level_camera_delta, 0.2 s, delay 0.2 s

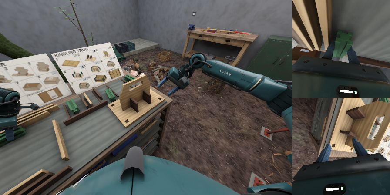R 102 340 428, -58 81 8, -81 -58 12, 68. L -655 450 223, -35 87 -35, 72 0 -70, 39. Base. Head -6 43. Camera 491, 0 68 73, 100 0 0

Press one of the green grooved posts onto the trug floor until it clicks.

R500500500 L500495500500500500461 B500500500
